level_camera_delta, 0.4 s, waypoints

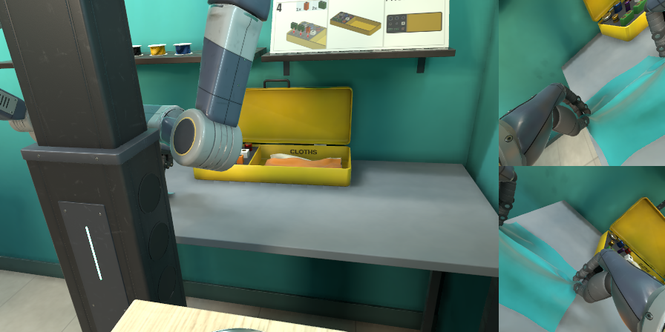R -284 408 902, -3 100 2, 16 -2 99, 0, tips 15 34 124, 24 46 124, 3 44 124, -10 43 56, -22 42 51. L -485 410 952, 3 100 0, -35 1 -94, 0, tips 15 -36 124, 24 -48 125, 6 -50 125, -10 -43 56, -22 -42 51. Base. Camera 480, -2 39 92, 100 6 0

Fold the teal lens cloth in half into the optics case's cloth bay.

R500496501500500500500t501517494i497494497m502495496r500498502l500500500 L500496500500500500501t502484494i497509496m499507496r500500500l501501501 B500500500
